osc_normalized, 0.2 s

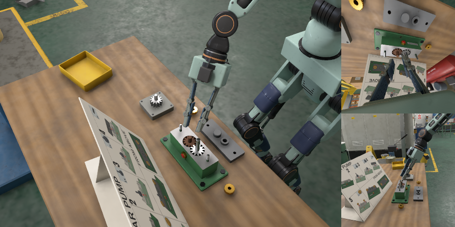R 605 107 128, 46 30 -84, -59 81 -2, 28. Camera 926 619 840, -29 -60 -75, -89 45 -1

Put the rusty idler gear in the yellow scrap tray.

[0.030, 0.012, -0.024, 0.049, -0.008, -0.061, 0.60]
